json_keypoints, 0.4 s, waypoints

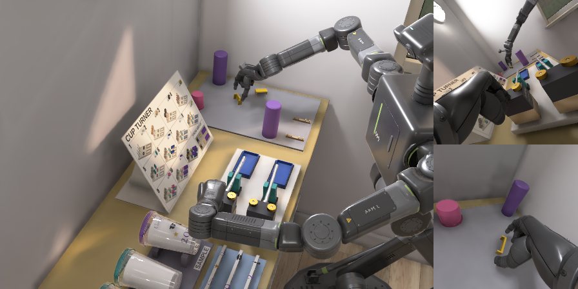R 412 -626 860, 27 3 -96, 28 -96 5, 42, tips 15 8 125, 15 85 126, 6 44 74, -10 40 66, -21 39 60. L 536 35 917, -16 -52 -84, 18 82 -55, 0, tips 21 -44 80, 17 -51 125, 6 -43 75, -10 -40 67, -22 -39 60. Base. Camera 669 1136 2029, -8 -77 -63, -100 6 6
{"right": {"points": [380.2, -630.2, 975.9, 403.3, -596.6, 858.9, 420.9, -655.9, 861.7], "thumb": [15.0, 7.6, 124.8], "index": [15.0, 85.4, 125.6], "middle": [6.1, 43.7, 74.1], "ring": [-10.1, 40.0, 65.7], "little": [-21.1, 39.0, 59.6]}, "left": {"points": [554.9, 98.3, 1017.5, 537.7, 43.6, 911.5, 534.2, 27.3, 922.4], "thumb": [21.0, -44.2, 80.4], "index": [16.7, -50.7, 125.3], "middle": [5.9, -43.4, 74.6], "ring": [-9.7, -40.3, 66.5], "little": [-22.4, -38.7, 60.1]}, "base": [0.0, 0.0, 0.000]}

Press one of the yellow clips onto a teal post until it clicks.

{"right": {"points": [361.8, -641.6, 971.2, 401.7, -599.4, 861.6, 420.0, -659.1, 863.1], "thumb": [14.7, 7.2, 125.0], "index": [14.4, 86.0, 125.6], "middle": [6.1, 43.8, 73.3], "ring": [-10.2, 40.0, 65.4], "little": [-20.7, 38.9, 60.0]}, "left": {"points": [553.1, 95.4, 1004.1, 535.5, 42.7, 897.3, 532.0, 26.1, 908.0], "thumb": [21.1, -44.4, 79.9], "index": [16.7, -51.8, 125.3], "middle": [6.2, -43.4, 75.4], "ring": [-9.6, -40.1, 67.1], "little": [-22.8, -38.6, 60.8]}}
